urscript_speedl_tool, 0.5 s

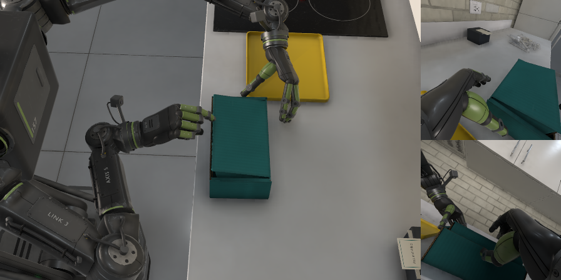R -11 925 709, 88 46 15, 46 -89 -2, 24, tips 15 19 124, 15 74 125, 6 43 74, -10 40 66, -21 39 60. L 132 959 796, -47 67 -57, -75 3 66, 96, tips 15 12 123, 21 -105 125, 4 -106 125, -13 -107 122, -28 -104 102. Base. Camera 1023, 0 81 59, 100 0 0

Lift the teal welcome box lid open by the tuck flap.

speedl(in_tool([-0.023, 0.004, -0.010, -0.02, 0.00, 0.00]), a=5) # right
rq_move(192) # right
set_thumb([0.000, 0.000, 0.000]) # right
set_index([0.000, 0.000, 0.000]) # right
set_middle([0.000, 0.000, 0.000]) # right
set_ring([0.000, 0.000, 0.000]) # right
set_little([0.000, 0.000, 0.000]) # right
speedl(in_tool([0.000, 0.000, 0.000, 0.00, 0.00, 0.00]), a=5) # left
rq_move(0) # left
set_thumb([0.000, 0.000, 0.000]) # left
set_index([0.000, 0.000, 0.000]) # left
set_middle([0.000, 0.000, 0.000]) # left
set_ring([0.000, 0.000, 0.000]) # left
set_little([0.000, 0.000, 0.000]) # left
set_base([0.000, 0.000, 0.000])
